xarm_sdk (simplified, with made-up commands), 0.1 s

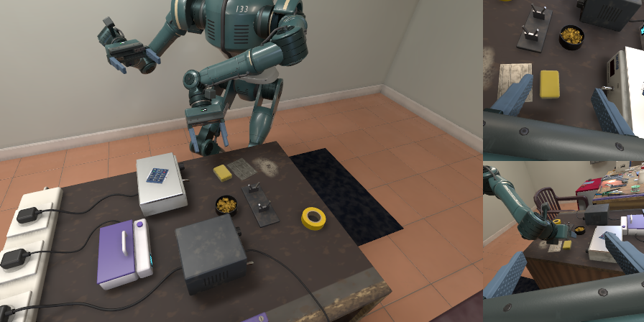R 451 -145 265, 34 92 -17, 94 -35 0, 110. L 538 155 98, 53 53 -67, 71 -71 -1, 82. Camera 1046 478 574, -68 -30 -67, -42 91 2
right.set_servo_cartesian([451.0, -144.6, 265.1, 179.5, -80.2, 70.2])
right.set_gripper_position(850)
left.set_servo_cartesian([538.4, 155.1, 98.3, -179.5, -48.2, 44.6])
left.set_gripper_position(635)

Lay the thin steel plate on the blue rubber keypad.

right.set_servo_cartesian([451.0, -144.7, 265.2, 179.3, -80.2, 70.4])
left.set_servo_cartesian([499.0, 181.2, 85.7, -179.2, -48.5, 52.6])
